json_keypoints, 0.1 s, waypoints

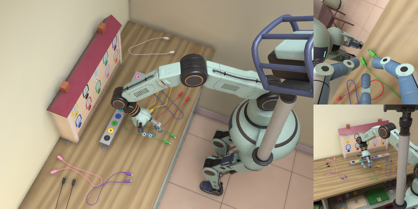R 388 246 907, -69 -1 -73, 73 0 -69, 25, tips 0 -20 146, 18 10 147, -18 10 147. Base. Camera 181 937 2420, 15 -47 -87, -93 -37 4
{"arm": {"points": [470.3, 246.9, 994.3, 371.4, 246.2, 922.7, 403.8, 246.1, 891.9], "thumb": [0.0, -20.4, 146.4], "index": [17.6, 10.2, 146.8], "middle": [-17.6, 10.2, 146.8]}, "base": [0.0, 0.0, 0.000]}

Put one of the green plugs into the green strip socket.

{"arm": {"points": [470.3, 247.0, 982.0, 371.8, 246.5, 909.9, 404.6, 246.3, 879.1], "thumb": [0.0, -21.0, 146.4], "index": [17.3, 9.9, 146.9], "middle": [-17.3, 9.9, 146.9]}, "base": [0.4, -0.5, 0.000]}
